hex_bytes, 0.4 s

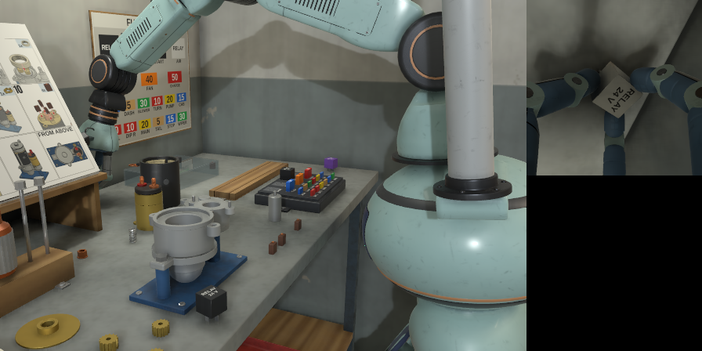R -388 289 990, -28 95 -11, -84 -19 51, 30, tips 0 -21 147, 20 11 146, -21 13 146. Base. Camera 329, 0 26 97, 100 0 0

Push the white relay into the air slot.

78E79B45880B80E7B6E5C800800800800800800800800800800800800
